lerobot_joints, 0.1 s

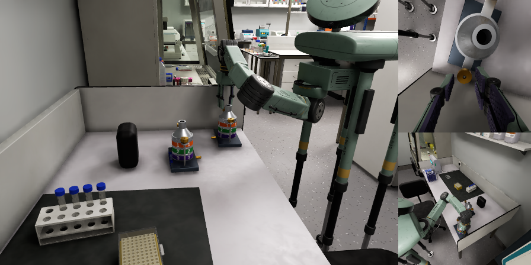R joints -29 106 61 121 61 105 163, 510 -203 950, 0 0 -100, 99 13 0, 36. Torso joints 553. Base. Camera 957 966 1312, -25 -89 -38, -97 26 1
{"j1.pos": -29.2, "j2.pos": 106.1, "j3.pos": 61.1, "j4.pos": 121.3, "j5.pos": 60.6, "j6.pos": 104.9, "j7.pos": 162.7, "grip.pos": 30, "t1.pos": 553.0, "forward.pos": 0.0, "left.pos": 0.0, "turn_left.pos": 0.0}

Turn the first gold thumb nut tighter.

{"j1.pos": -32.0, "j2.pos": 112.3, "j3.pos": 60.6, "j4.pos": 118.6, "j5.pos": 55.8, "j6.pos": 102.4, "j7.pos": 144.8, "grip.pos": 34, "t1.pos": 553.0, "forward.pos": -0.1, "left.pos": -0.1, "turn_left.pos": 0.0}
